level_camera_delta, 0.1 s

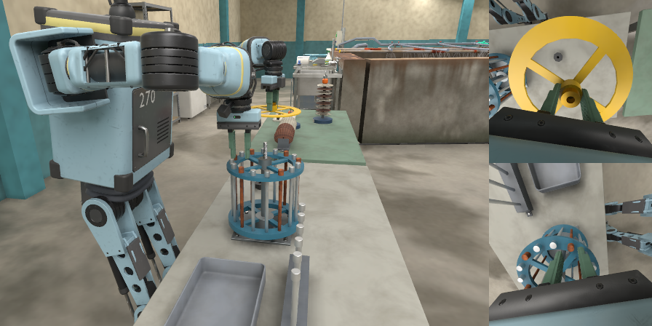R -15 294 887, 2 100 -2, -98 2 19, 28. L 105 246 1317, -1 100 1, 51 0 86, 37. Base. Camera 571, 0 34 94, 100 1 0

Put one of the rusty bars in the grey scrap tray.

R500503501500499501500 L500498499500500500491 B500500500
